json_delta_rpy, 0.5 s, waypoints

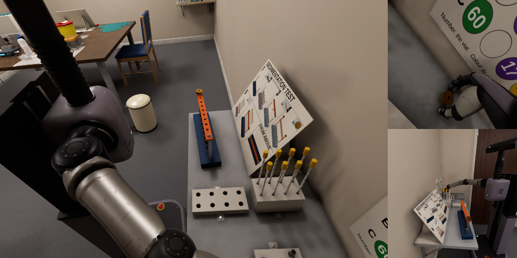R 607 -479 817, 0 0 -100, 99 -12 0, 39, tips 12 14 104, 20 65 105, 6 66 105, -8 34 55. Base. Camera 310 -466 1437, 4 74 -67, 99 -14 -9

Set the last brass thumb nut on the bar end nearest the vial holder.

{"arm": {"position": {"x": 0.4, "y": 0.0, "z": -0.6}, "grip": 0.33, "thumb": {"thumb_x": 0.5, "thumb_y": 7.1, "thumb_z": 0.0}, "index": {"index_x": 0.0, "index_y": -6.8, "index_z": 0.0}, "middle": {"middle_x": 0.0, "middle_y": -6.7, "middle_z": 0.0}, "ring": {"ring_x": 0.0, "ring_y": 0.0, "ring_z": 0.1}}, "base": {"forward": -0.2, "left": 0.3, "turn_left": 0.0}}
